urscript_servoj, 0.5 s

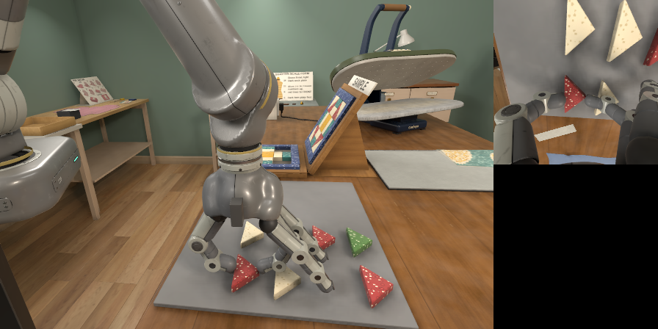R joints 24 28 -11 117 -1 40 -29, 461 -263 25, 1 0 -100, 92 -39 1, 31, tips 0 -29 158, 30 117 164, 0 25 160, -30 115 164. Torso joints 791. Base. Camera 365 -609 340, 26 89 -36, 95 -30 -4
servoj([0.4205, 0.4942, -0.1891, 2.0392, -0.0182, 0.7065, -0.5007])
rq_move(204)
set_thumb([0.000, -0.029, 0.158])
set_index([0.030, 0.117, 0.164])
set_middle([0.000, 0.025, 0.160])
set_ring([-0.030, 0.115, 0.164])
set_torso([0.791])
set_base([0.000, 0.000, 0.0000])

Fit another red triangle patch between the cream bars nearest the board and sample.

servoj([0.3877, 0.4157, -0.1853, 2.0344, -0.0815, 0.7971, -0.5352])
rq_move(229)
set_thumb([0.000, -0.027, 0.157])
set_index([0.030, 0.110, 0.168])
set_middle([0.000, 0.021, 0.158])
set_ring([-0.030, 0.105, 0.171])
set_base([0.000, 0.000, 0.0001])
